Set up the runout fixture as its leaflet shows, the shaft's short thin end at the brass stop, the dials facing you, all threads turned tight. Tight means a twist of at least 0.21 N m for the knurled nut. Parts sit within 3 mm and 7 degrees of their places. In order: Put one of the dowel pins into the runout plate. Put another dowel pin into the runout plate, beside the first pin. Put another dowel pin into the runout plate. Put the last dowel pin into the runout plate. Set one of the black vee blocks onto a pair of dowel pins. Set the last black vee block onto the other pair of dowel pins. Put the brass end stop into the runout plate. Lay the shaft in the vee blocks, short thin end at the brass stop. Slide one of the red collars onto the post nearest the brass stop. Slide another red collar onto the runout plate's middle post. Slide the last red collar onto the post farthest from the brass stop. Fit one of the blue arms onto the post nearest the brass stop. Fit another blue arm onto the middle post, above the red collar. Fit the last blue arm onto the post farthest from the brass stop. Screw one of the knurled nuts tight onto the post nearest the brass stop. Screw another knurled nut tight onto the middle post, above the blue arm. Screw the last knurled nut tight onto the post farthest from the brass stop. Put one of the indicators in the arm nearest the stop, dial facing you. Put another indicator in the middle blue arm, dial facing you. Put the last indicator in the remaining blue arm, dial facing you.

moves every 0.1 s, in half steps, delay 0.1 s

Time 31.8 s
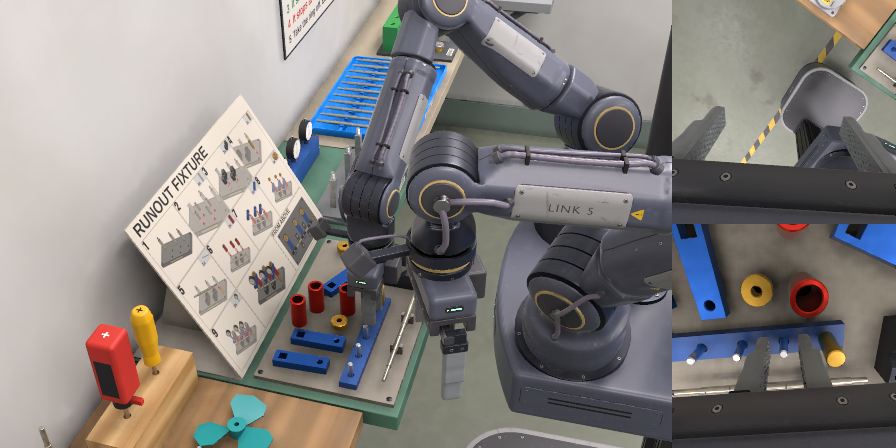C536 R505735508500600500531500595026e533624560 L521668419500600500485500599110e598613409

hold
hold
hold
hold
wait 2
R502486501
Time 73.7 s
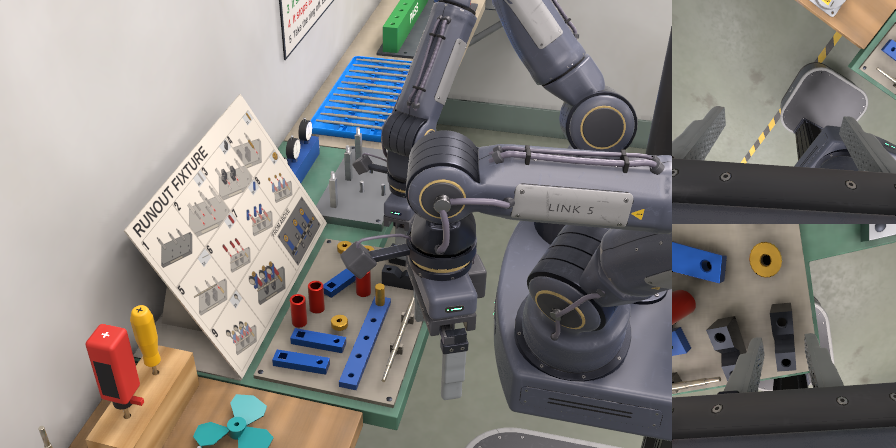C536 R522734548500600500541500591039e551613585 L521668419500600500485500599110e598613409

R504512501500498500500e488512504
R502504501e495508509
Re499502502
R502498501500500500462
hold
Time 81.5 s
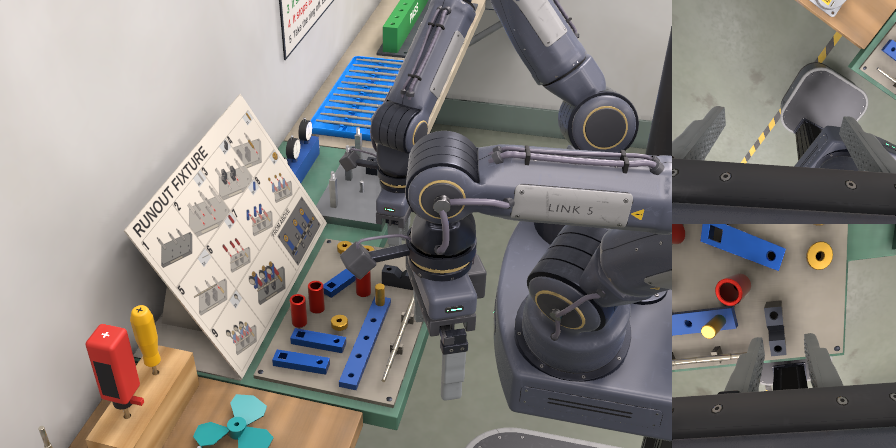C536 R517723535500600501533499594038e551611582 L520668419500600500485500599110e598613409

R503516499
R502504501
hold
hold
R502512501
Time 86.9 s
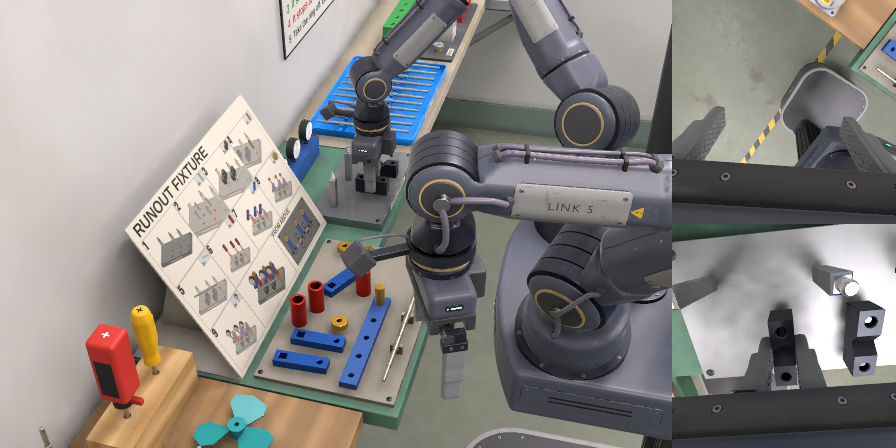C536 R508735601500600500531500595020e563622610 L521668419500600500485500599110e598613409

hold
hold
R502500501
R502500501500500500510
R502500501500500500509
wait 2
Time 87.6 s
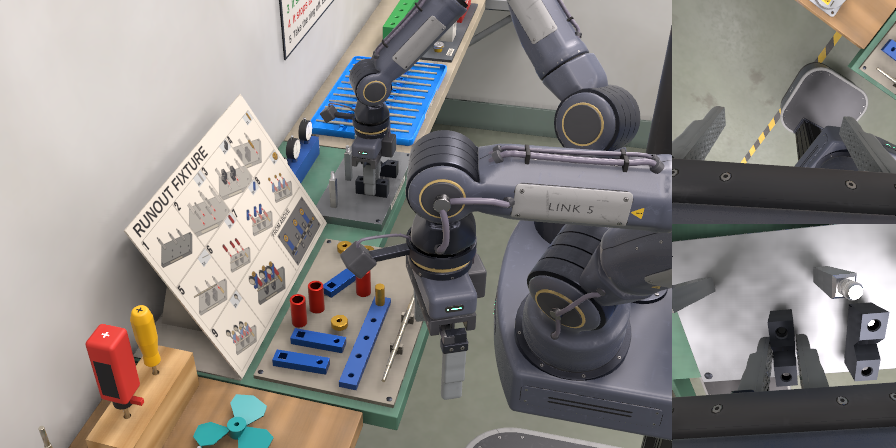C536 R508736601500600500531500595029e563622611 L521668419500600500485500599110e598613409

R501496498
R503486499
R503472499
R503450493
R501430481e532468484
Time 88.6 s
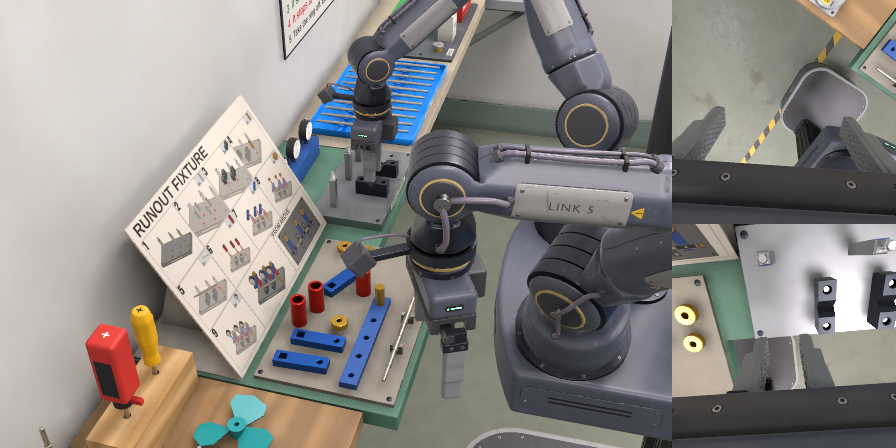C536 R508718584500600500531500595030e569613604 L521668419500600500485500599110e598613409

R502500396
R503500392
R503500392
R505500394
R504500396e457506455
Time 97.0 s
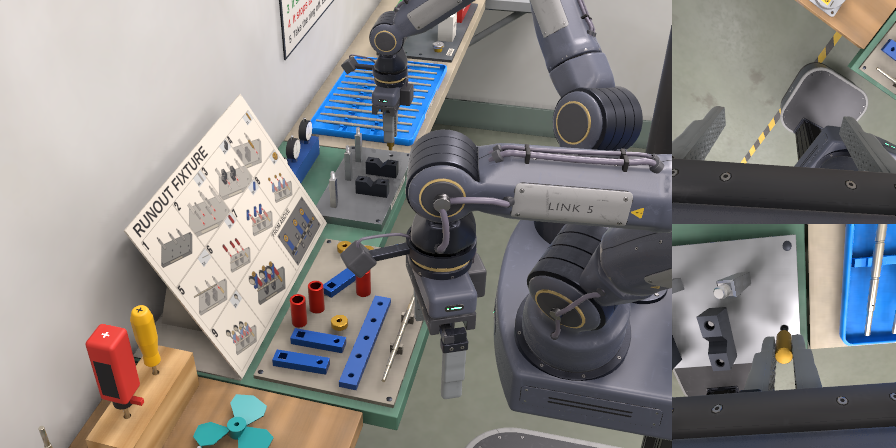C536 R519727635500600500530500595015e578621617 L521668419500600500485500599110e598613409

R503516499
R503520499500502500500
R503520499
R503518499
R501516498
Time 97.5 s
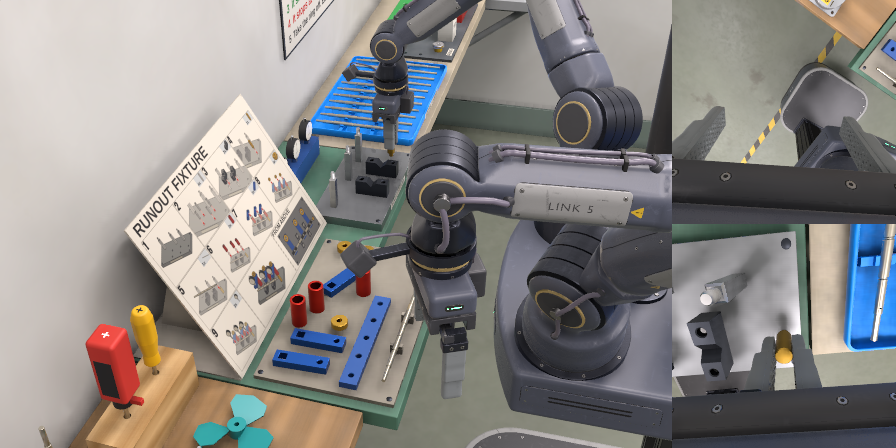C536 R519732635500600500531499595015e577623619 L521668419500600500485500599110e598613409

hold
R501502498
hold
hold
R503500499
R503500499500500500510
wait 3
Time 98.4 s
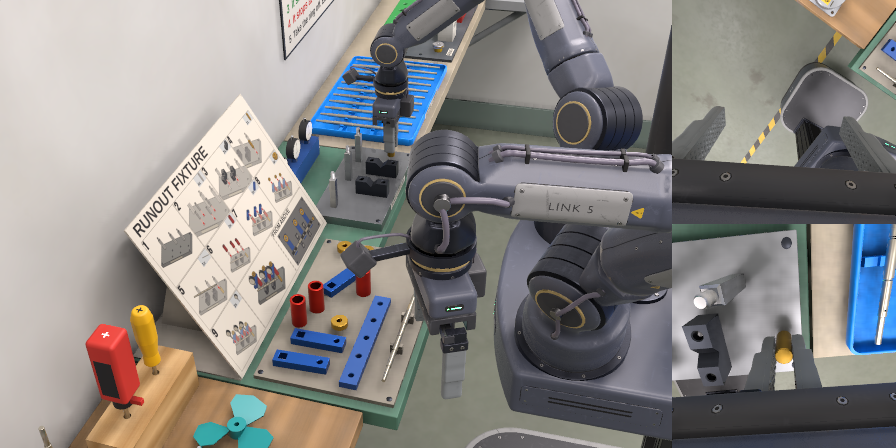C536 R519734635500600501531499595019e576624619 L521668419500600500485500599110e598613409

R500496500
R500484500
R501468498
R502446490500496500500
R501430477500492500500
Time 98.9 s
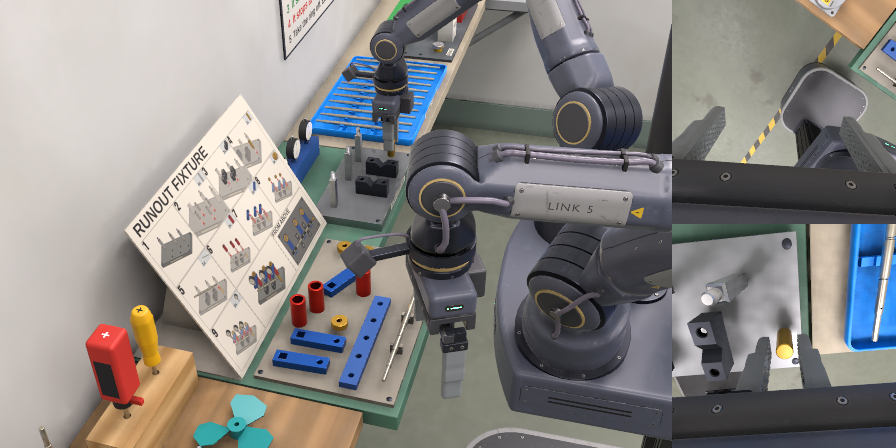C536 R519731635500600501531499595025e577622618 L521668419500600500485500599110e598613409

R502434451500484500500
R502448423500476500503e522466472
R500474406500470500500
R501494397500466500500
R500504395498464499500
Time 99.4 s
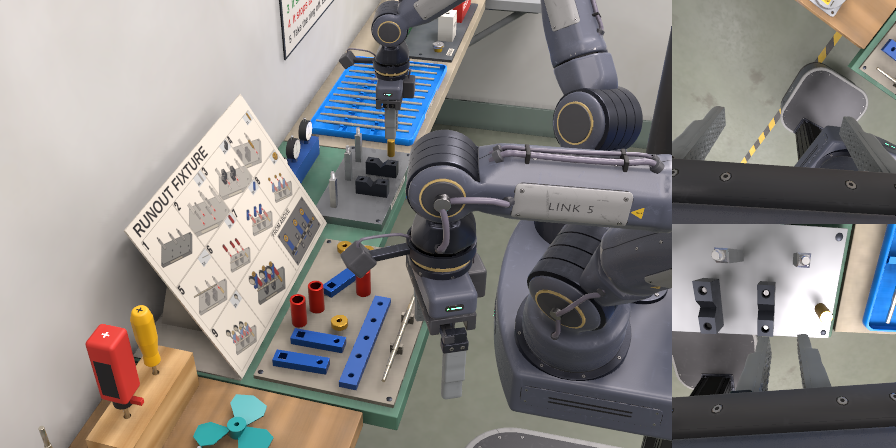C536 R519717619500600501514499599025e582613611 L521668419500600500485500599110e598613409

R499504392498464499500
R500504390500464500500
R500504390500464500500
R500504390498464499500e468504490
R500504389498462499500e461508489
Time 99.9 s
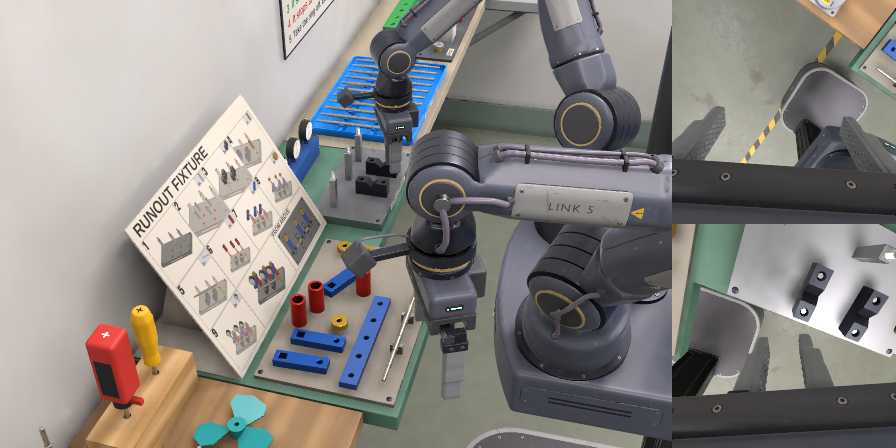C536 R518718590500600501480499598028e577611606 L521668419500600500485500599110e598613409

R500504390500464500500e455508484
R500504389500464500500
R500504389498464499500
R500504390498464499500
R500504390499464502500
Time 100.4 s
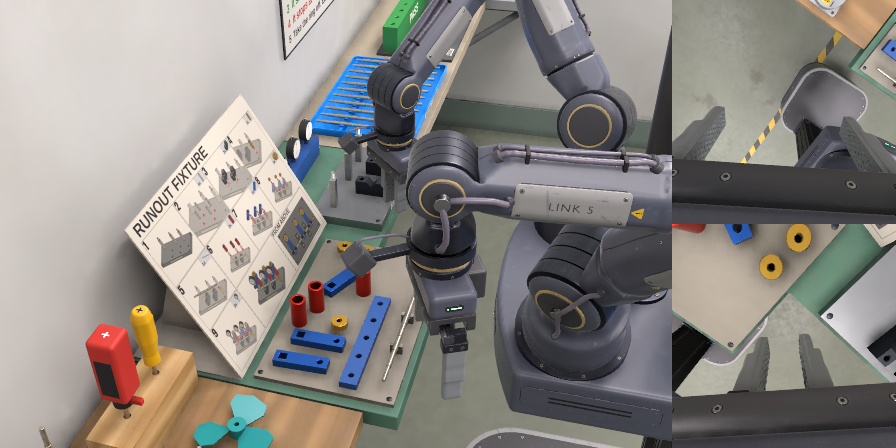C536 R517719560500600501448500585028e564613600 L521668419500600500485500599110e598613409

R500504389499462502500
R500504390498462499500
R500504390498464499500e433528446
R502504391500464500500e438528439
R502504391499464502500e443528431
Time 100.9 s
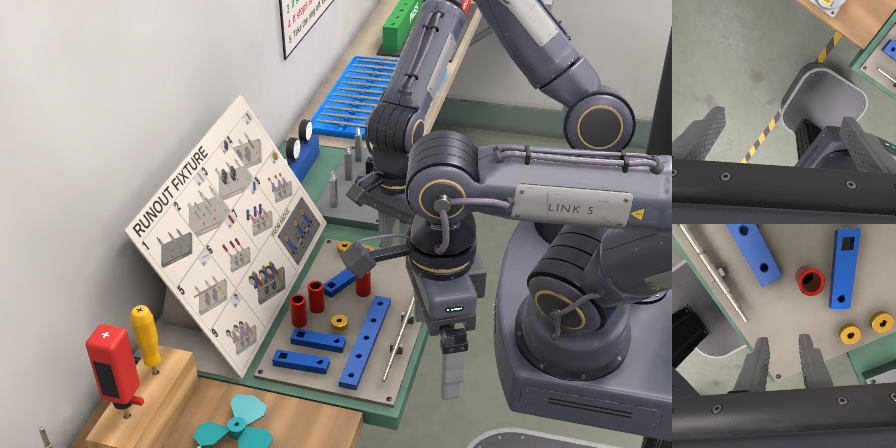C536 R516721530500600501422500563028e546618587 L520668419500600500485500599110e598613409

R499504397497466501500
R499504403498468499500
R501510421500472500500
R504514441499480502500
R502520467499488502500
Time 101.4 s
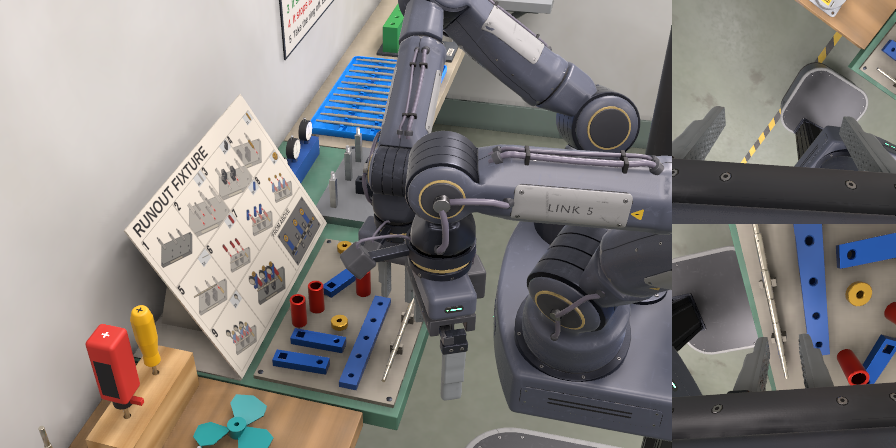C536 R515723504500600501407500536028e533625569 L520668419500600500485500599110e598613409

R501522487
R501516496498498499500
hold
hold
hold
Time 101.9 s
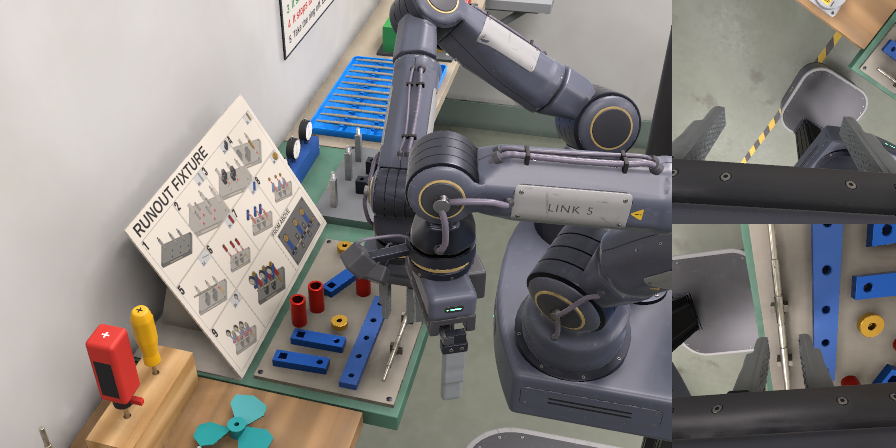C536 R515727499500600500405500530028e530628564 L520668419500600500485500599110e598613409

hold
hold
R503498503
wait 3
R504510501
R506524502
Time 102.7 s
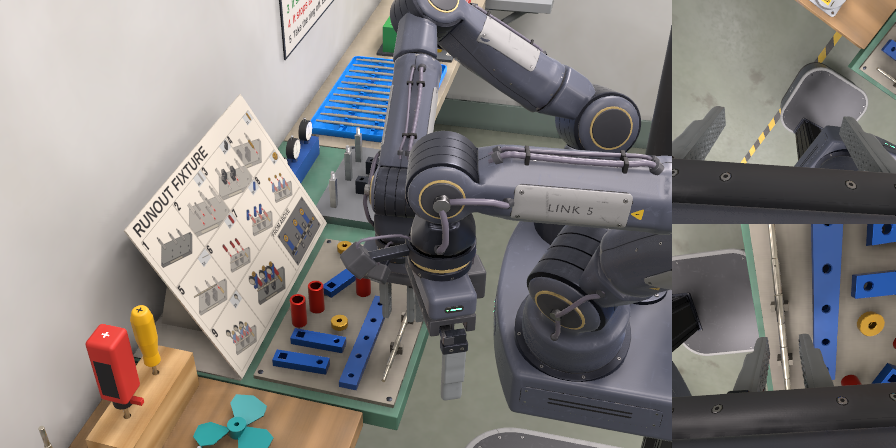C536 R515727499500600500405500530028e530628565 L520668419500600500485500599110e598613409

R507538503
R505544504e484524492
R505536504e486522492
R503524503499500502500e491514495
R502512501
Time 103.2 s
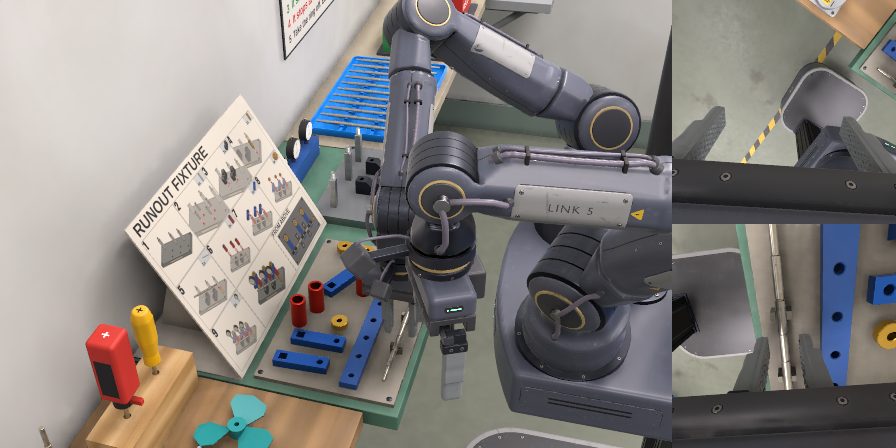C536 R516736499501600500405500530028e527633563 L520668419500600500485500599110e598613409

hold
hold
R502498501500500500472
hold
hold
hold
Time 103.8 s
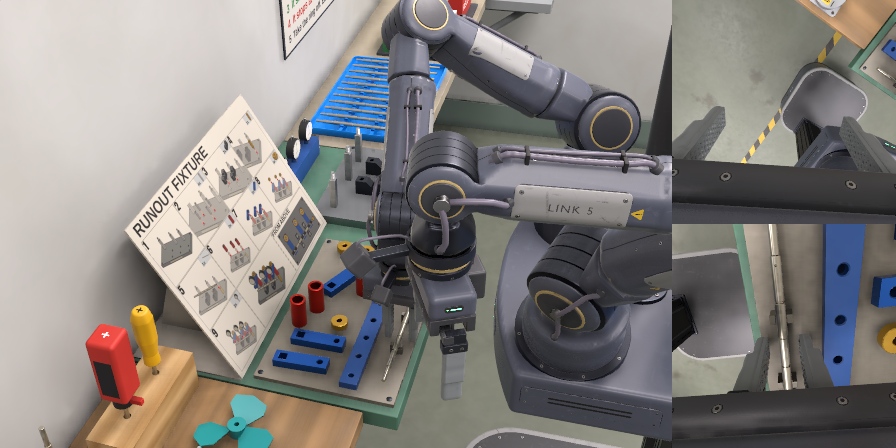C536 R516738499500600500405500530022e526634562 L520668419500600500485500599110e598613409

hold
hold
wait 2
R501486503
R502472505
R502454518
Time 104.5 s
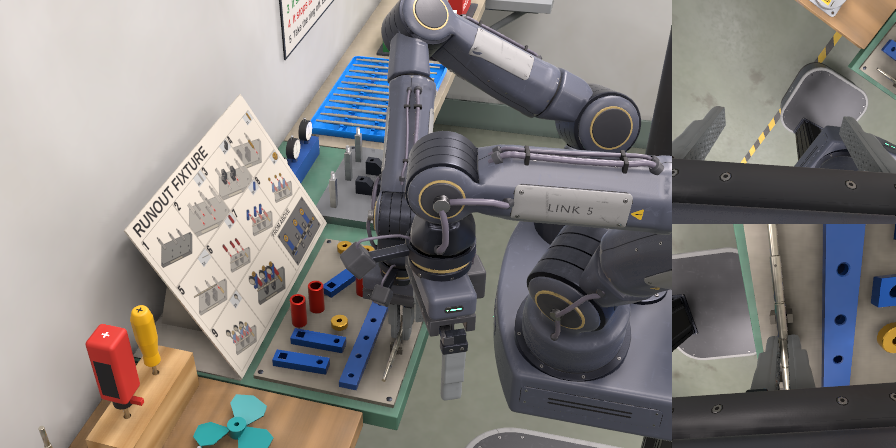C536 R516737499500600500405500530007e527633562 L520668419500600500485500599110e598613409

R500444534
R498454555
R496472576
R496484593
R495490601e537488581
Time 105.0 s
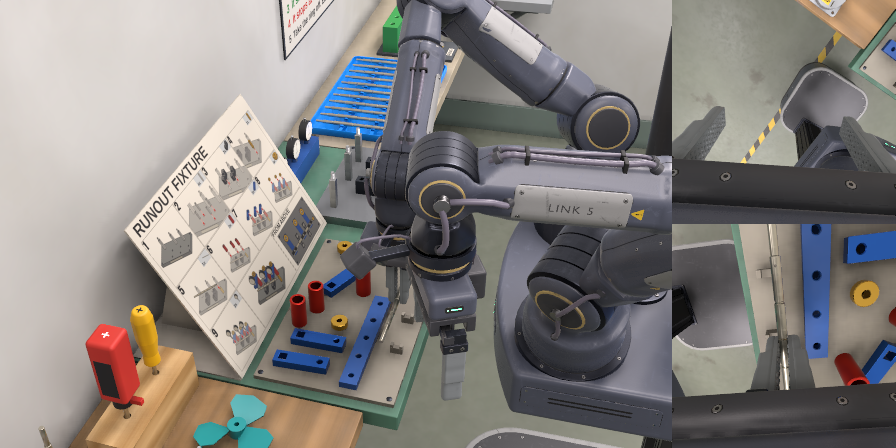C536 R515726511500600500405500530007e534625574 L520668419500600500485500599110e598613409

R495494606e542492581
R495496606e547490572
R495494606e553490568
R496494604
R495494607
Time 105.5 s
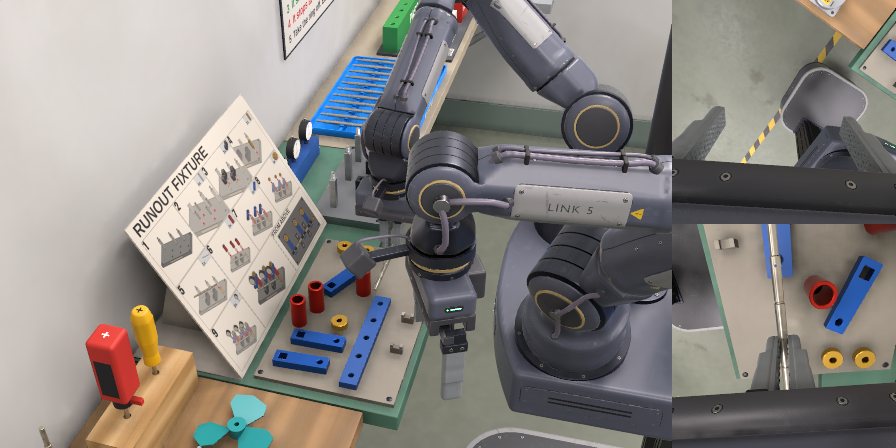C536 R514724538500600500405500530007e547622595 L520668419500600500485500599110e598613409

R494494605
R494494605
R496496604
R495496606e551502539
R495494607e548504536
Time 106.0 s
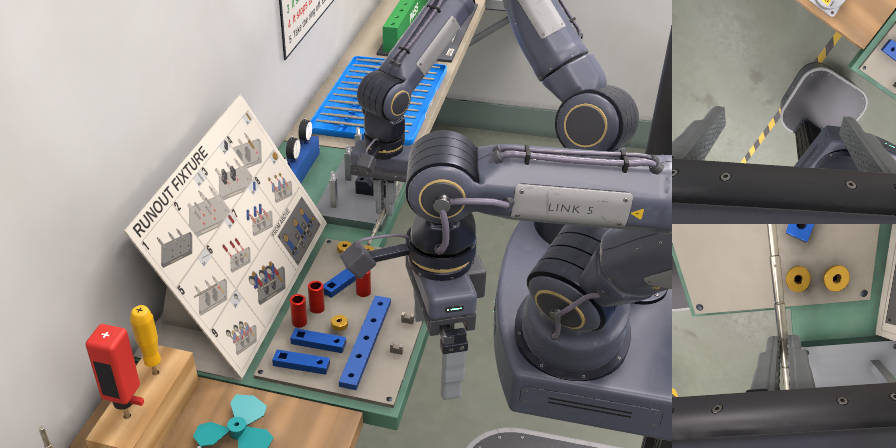C536 R513723564500600500405500530007e562620608 L521668419500600500485500599110e598613409

R495494606e544504530
R494494605e539506526
R494494598e534508524
R495496590
R497502574
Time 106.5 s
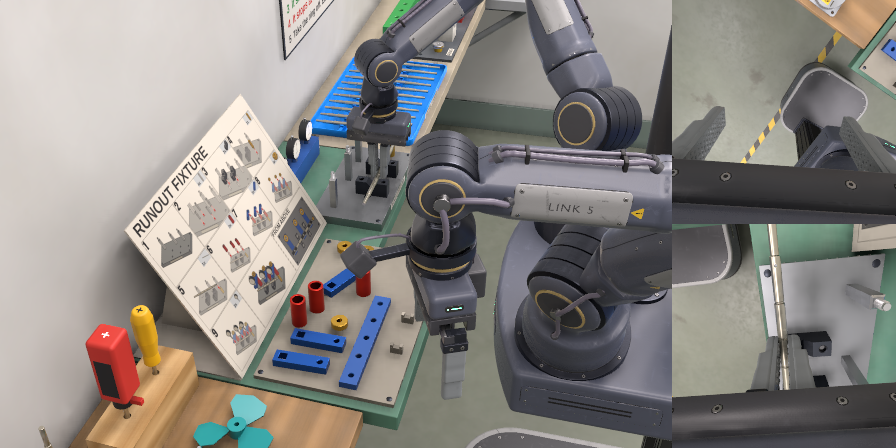C536 R511722595500600500405500530007e574622616 L521668419500600500485500599110e598613409

R499510553
R499516530
R499520513
R500512504
hold
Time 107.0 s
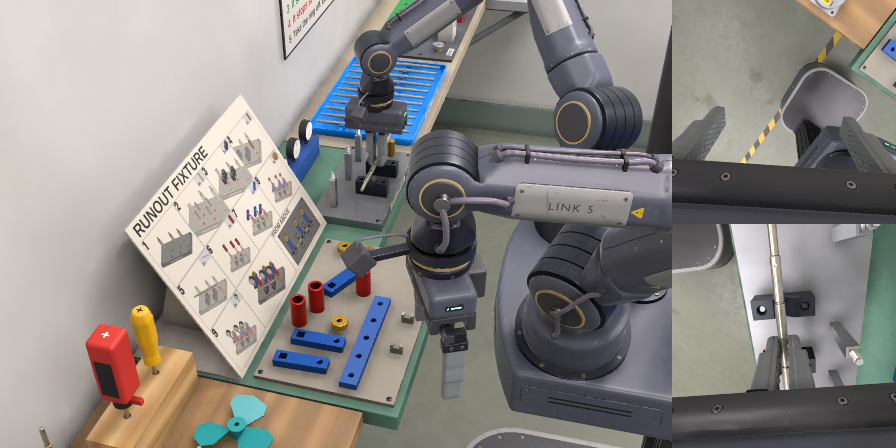C536 R511725608500600500405500530007e576625620 L521668419500600500485500599110e598613409

R503498499
hold
hold
hold
R501498498
hold
R501498498
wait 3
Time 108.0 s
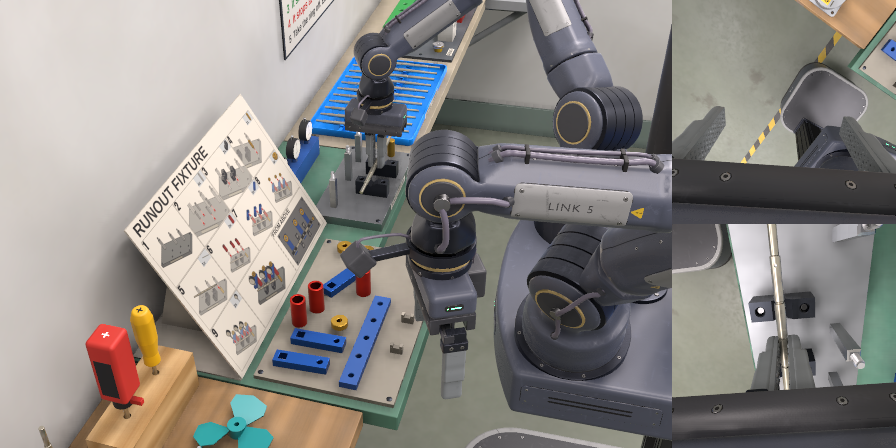C536 R510726607500600500405500530007e575625620 L521668419500600500485500599110e598613409

R501508498
R499516497
R499520497
R500518500
R502516501
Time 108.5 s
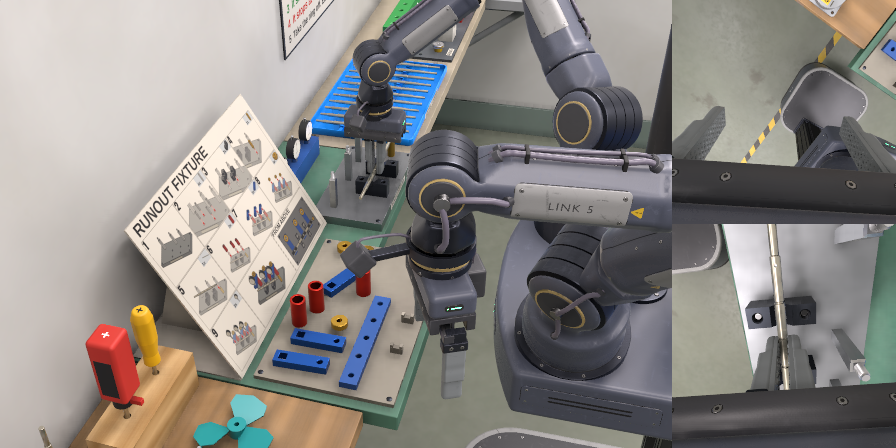C536 R510730607500600500405500530007e574627620 L521668419500600500485500599110e598613409

R504512501
R504510501
R502508501
R500506500
hold
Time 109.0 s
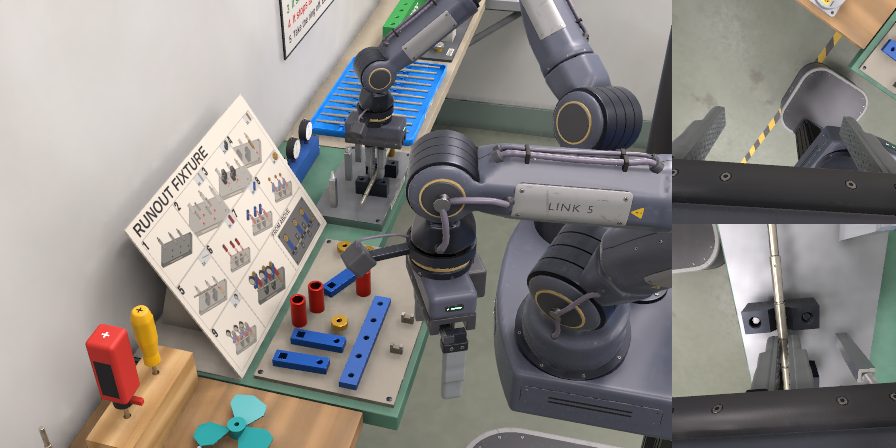C536 R510733607500600500405500530007e572629621 L521668419500600500485500599110e598613409

hold
hold
R502500501
R502500501500500500511
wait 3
R501496498
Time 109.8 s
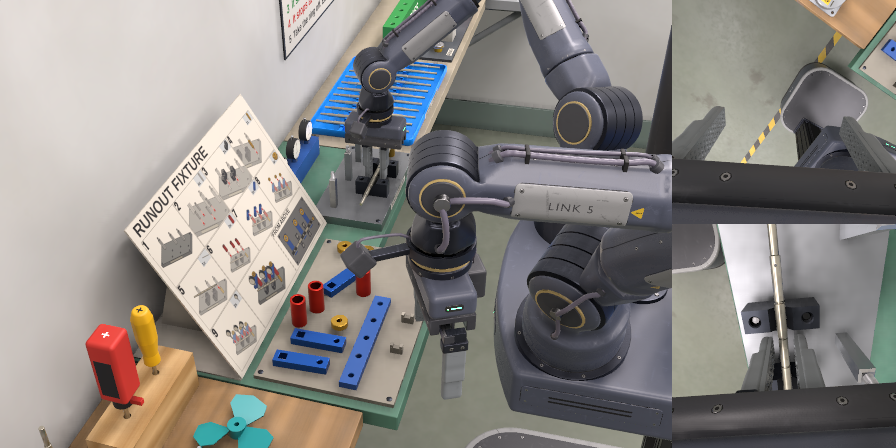C536 R510733608500600500405500530018e572629621 L521668419500600500485500599110e598613409

R501486498
R501470496500502500500
R501448486500510500500
R500432468500518500500e515464478
R495440440500532500500e503466471
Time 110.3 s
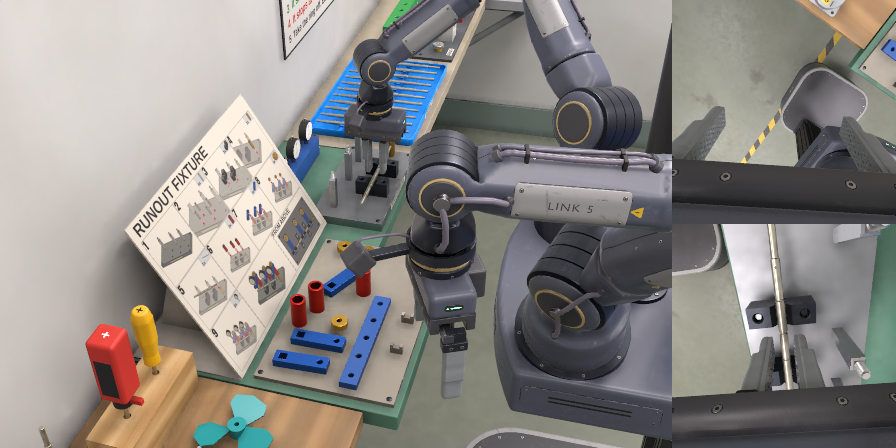C536 R510727606500600500406500534018e574625619 L521668419500600500485500599110e598613409

R493460418500546500526e485472466
R493480401500556500500
R491494396500560500500
R491500389500564500500
R491500389498564499500
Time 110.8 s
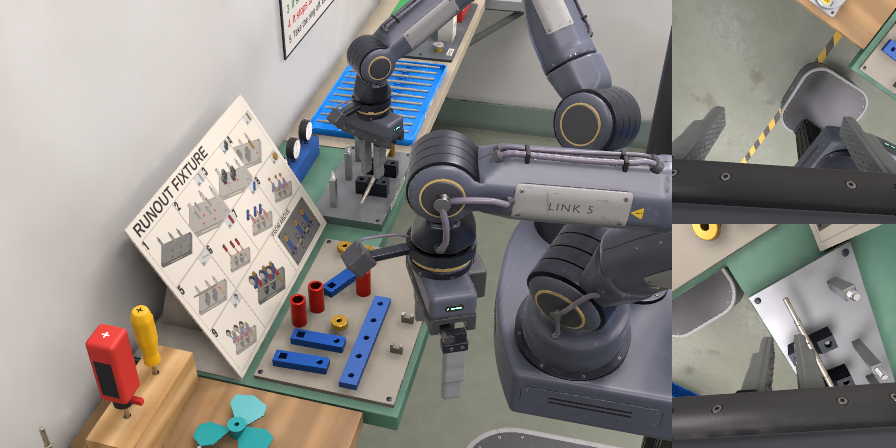C536 R508718584500600501428499570018e569618610 L521668419500600500485500599110e598613409

R492498394498562499500
R491500389500564500500e447496447
R490500387499566502500e447498443
R490498393499564502500
R491498396499562502500
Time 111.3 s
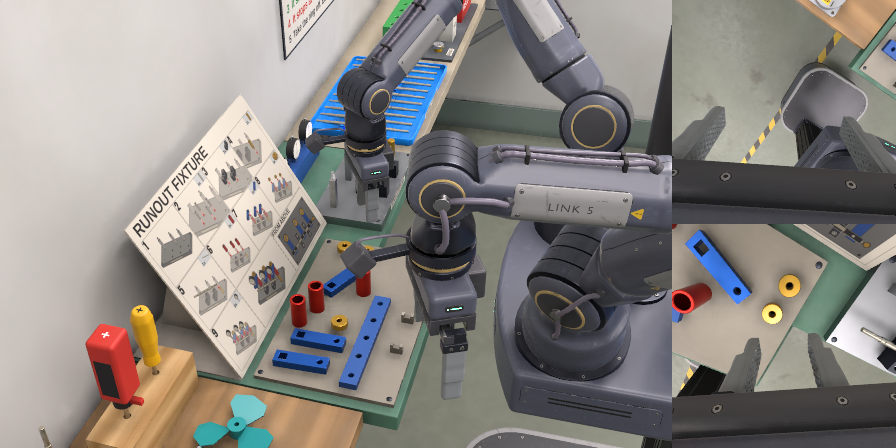C536 R504718554500600501480499598044e554616596 L520668419500600500485500599110e598613409

R493500401500558500500
R495504419498548499500
R497510441497534501500
R498518467499520502500
R501522487500508500500
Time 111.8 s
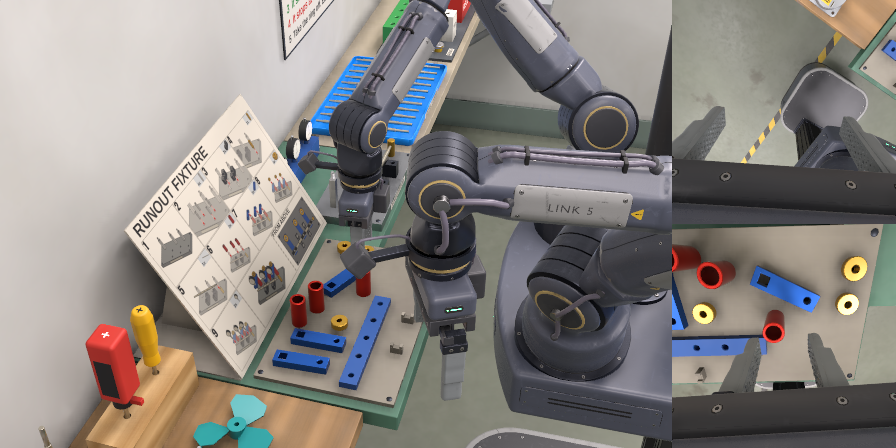C536 R502719531500600500527500596044e544616579 L520668419500600500485500599110e598613409

R501516496
hold
hold
hold
hold
hold
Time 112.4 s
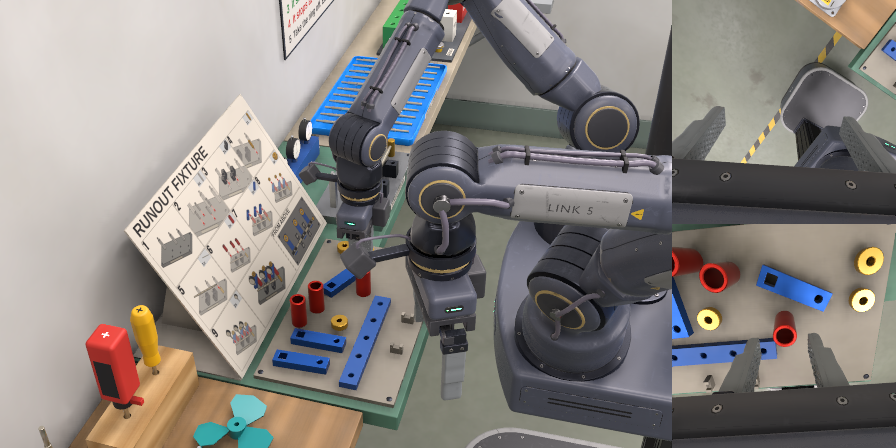C536 R501723529500600500530500595044e542617577 L520668419500600500485500599110e598613409

R503498503
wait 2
R502498501500502500500
hold
R501502503
R504510501
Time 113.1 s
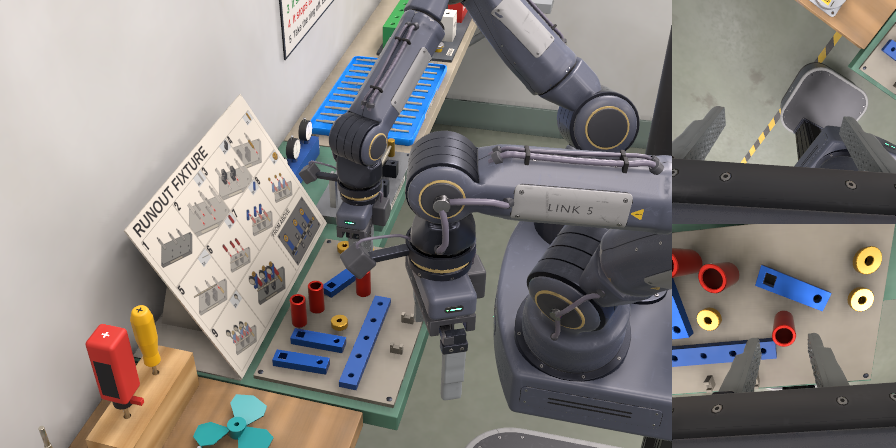C536 R501722529500600500531500595044e542617577 L520668419500600500485500599110e598613409

R504522501
R502534501e482520502
R502542501e478524500
R502536501
R503522499
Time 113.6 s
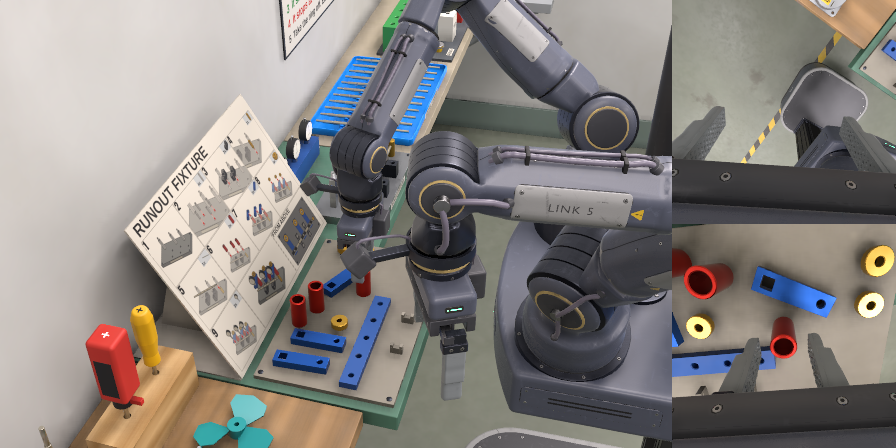C536 R501730529500600500531500595044e538621577 L520668419500600500485500599110e598613409

R502510501499500502500
hold
hold
R504498501500500500460
R504498501500500500460
R502498501500500500460
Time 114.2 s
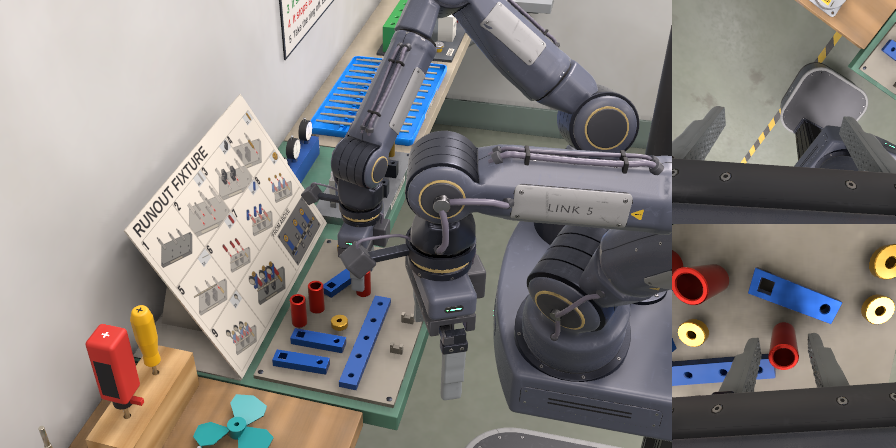C536 R502733529500600500531500595044e537622576 L520668419500600500485500599110e598613409

R502498501500500500460
R502500501500500500471
hold
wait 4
R502486501
R502472505
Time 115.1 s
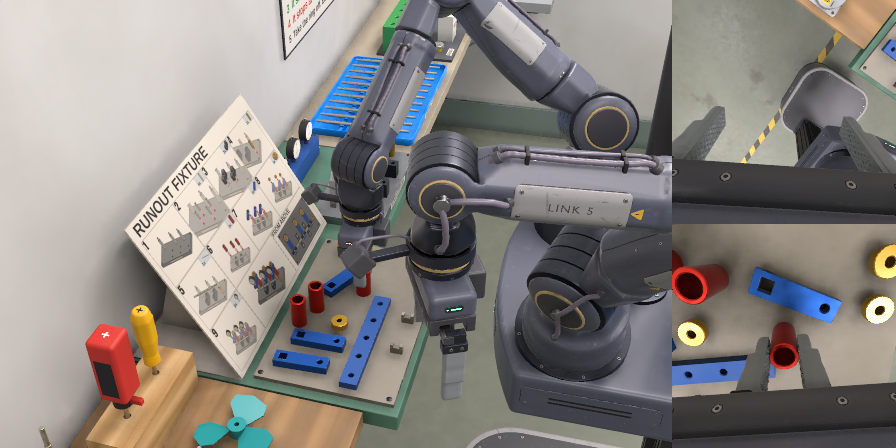C536 R502733529500600500531500595025e537622576 L520668419500600500485500599110e598613409

R502454522
R503442542
R502450565
R501466586
R500476601
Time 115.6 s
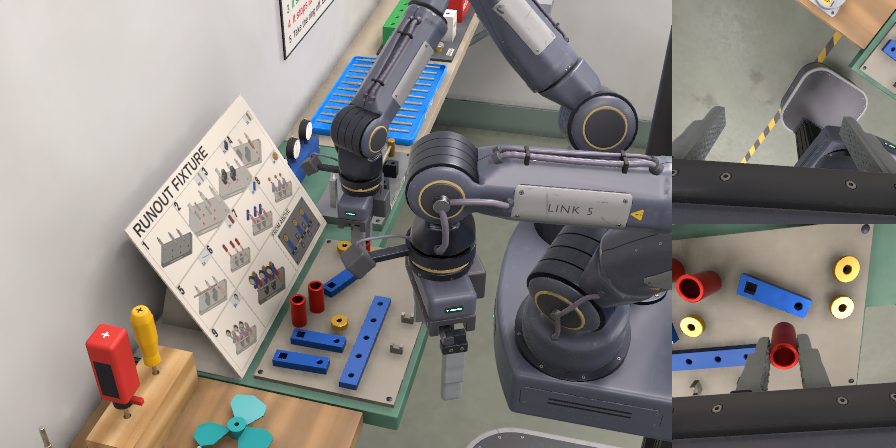C536 R502723535500600500531500595025e545616582 L520668419500600500485500599110e598613409

R502478606e548492559
R501480608500500500500
R500480610
R501478608
R502478610
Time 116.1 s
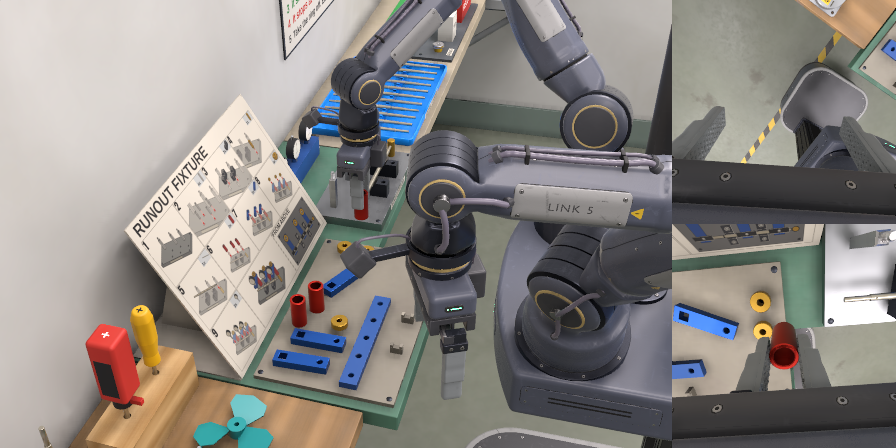C536 R502716565500600500531501595025e559614597 L520668419500600500485500599110e598613409

R501480608
R501480608
R500478610
R500478610
R500478610e521512528
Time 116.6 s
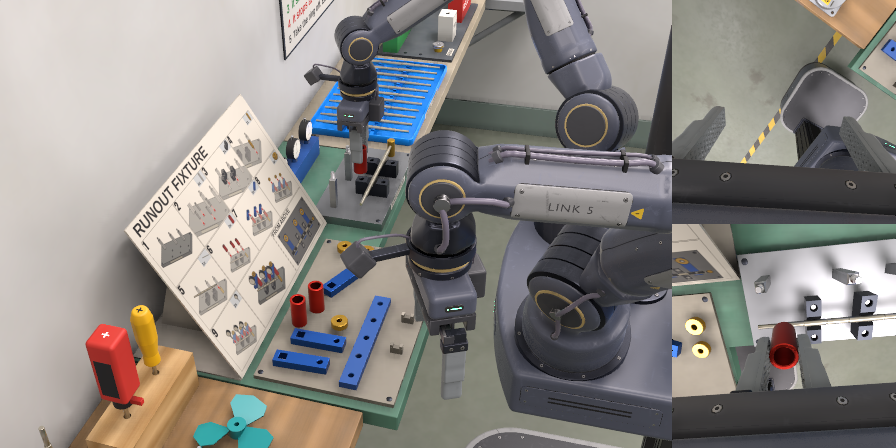C536 R502711592500600500531500595025e570613604 L521668419500600500485500599110e598613409

R501480608e517514528
R501480601e510514523
R501482592e505516519
R501490574
R502500556
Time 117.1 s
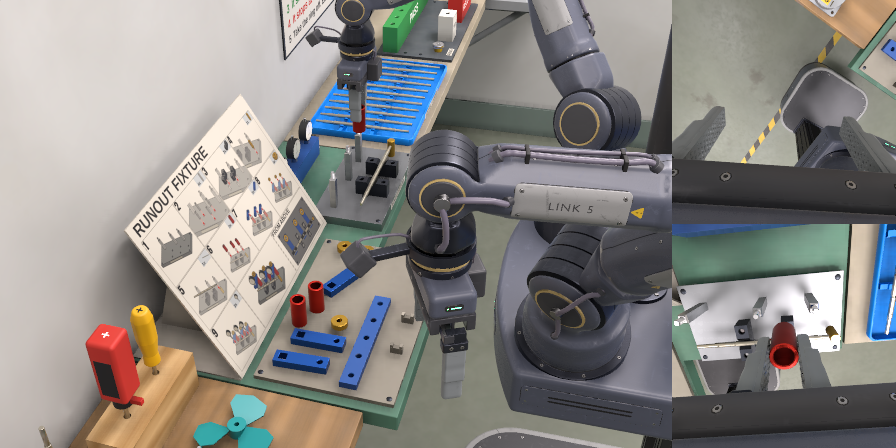C536 R502705623500600500531501595025e574616611 L521668419500600500485500599110e598613409

R501512530
R501520515
R501514503
hold
hold
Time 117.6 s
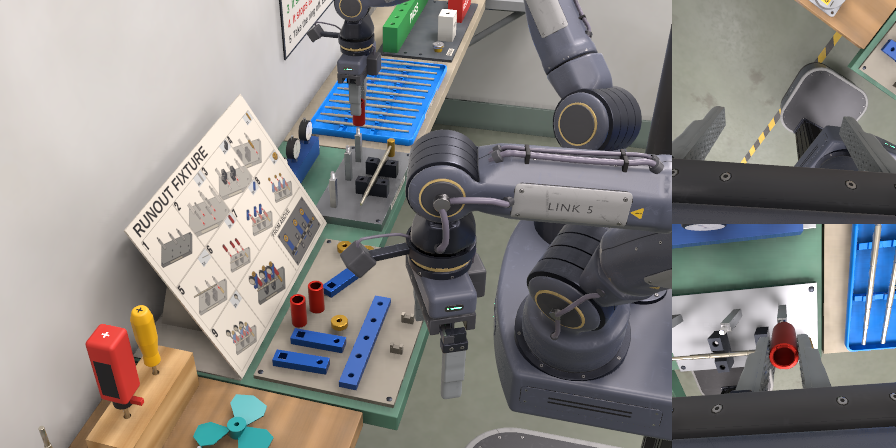C536 R502708631500600500531500595025e573620614 L521668419500600500485500599110e598613409

hold
hold
hold
R501498498
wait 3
R501508498
R499518497
R498524499500498500500
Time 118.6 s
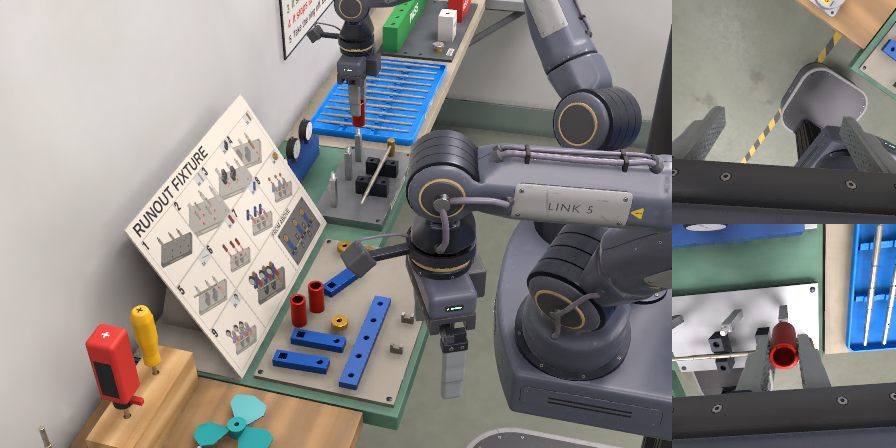C536 R502709631500600500531500595025e572620614 L521668419500600500485500599110e598613409

R500528500
R503534499
R503538499
R501548498
R503554499
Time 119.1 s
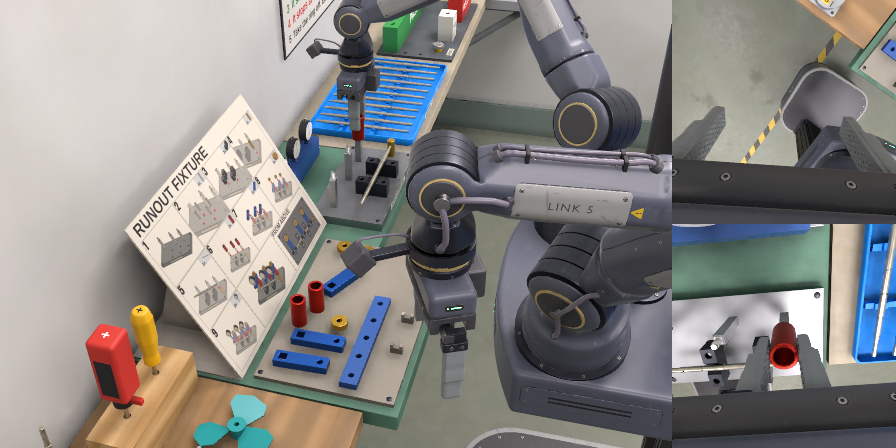C536 R502718631500600500530500595025e570623615 L521668419500600500485500599110e598613409

R503546499
R503538499
R503526499
R503518499
R503508499
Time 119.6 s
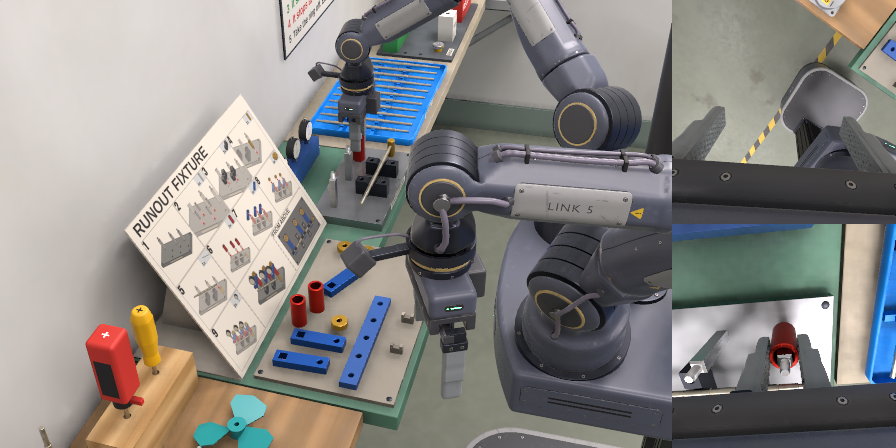C536 R502729631500600500530500595025e566628618 L520668419500600500485500599110e598613409

hold
hold
hold
R503500499500500500510
hold
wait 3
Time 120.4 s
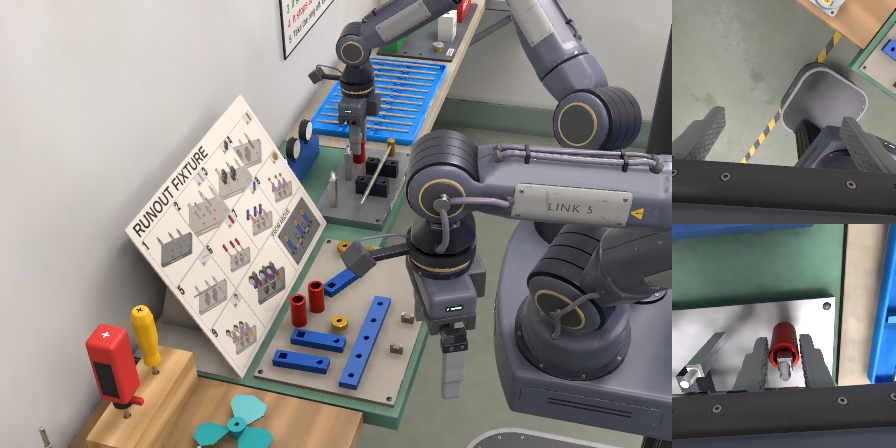C536 R502730631500600500530500595034e566628618 L521668419500600500485500599110e598613409

hold
R500496500
R500484500
R500470500e511490500
R503444499e517480494
R503424497e521468485
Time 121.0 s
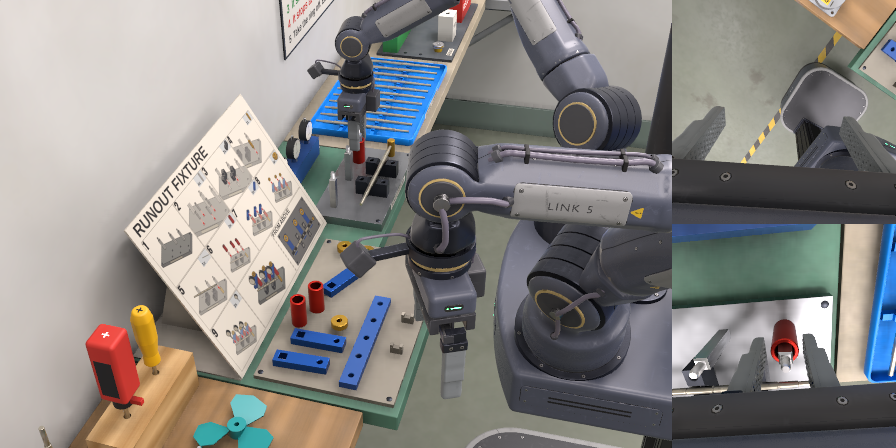C536 R502728631500600500530500595035e567627618 L520668419500600500485500599110e598613409

R499416480e519464478
R496420462500496500500e514466475
R492446439501494498500e505472476
R489472418500494500509
R486494402500492500500
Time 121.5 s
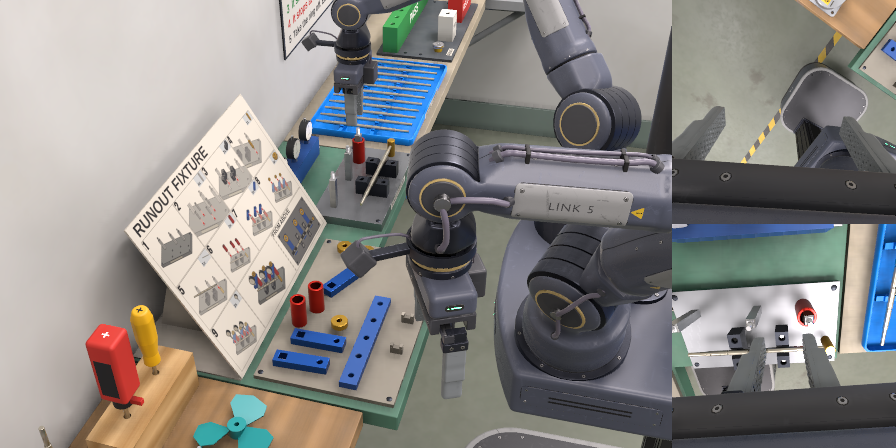C536 R500708621500600501527499596035e571619612 L521668419500600500485500599110e598613409

R484504397500490500500
R483510395500490500500
R485510395498490499500
R486510394498490499500
R486510394500490500500
